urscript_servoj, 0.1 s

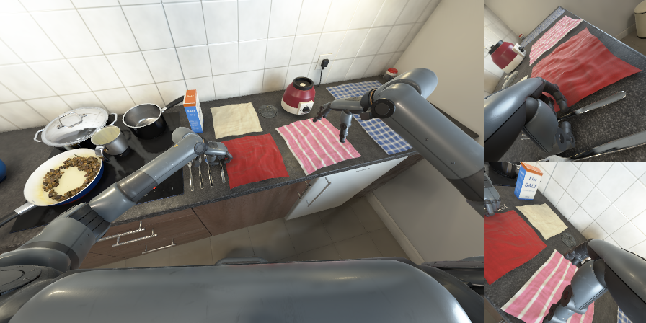R joints 8 71 -2 122 71 -68 10, 535 -321 1119, -1 1 -100, 90 43 0, 96, tips 17 -13 122, 29 106 123, 6 107 125, -18 107 121. L joints 27 38 -43 98 61 -57 -26, 550 81 900, 1 0 -100, -38 92 -1, 8, tips 17 -29 108, 25 -63 109, 6 -44 75, -13 -40 67. Torso joints 776. Base. Head -2 55. Camera 122 -2 1520, 57 -2 -82, -3 -100 0
servoj([0.1347, 1.2435, -0.0410, 2.1342, 1.2474, -1.1833, 0.1675]) # right
rq_move(0) # right
set_thumb([0.017, -0.013, 0.122]) # right
set_index([0.029, 0.106, 0.123]) # right
set_middle([0.006, 0.107, 0.125]) # right
set_ring([-0.018, 0.107, 0.121]) # right
servoj([0.4786, 0.6616, -0.7419, 1.7080, 1.0718, -0.9991, -0.4588]) # left
rq_move(235) # left
set_thumb([0.017, -0.029, 0.108]) # left
set_index([0.025, -0.063, 0.109]) # left
set_middle([0.006, -0.044, 0.075]) # left
set_ring([-0.013, -0.040, 0.067]) # left
set_torso([0.776])
set_base([0.000, 0.000, 0.0000])
set_head([-0.0334, 0.9612])

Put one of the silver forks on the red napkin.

set_index([0.029, 0.106, 0.124]) # right
set_ring([-0.013, -0.040, 0.066]) # left
set_base([0.000, 0.000, -0.0001])
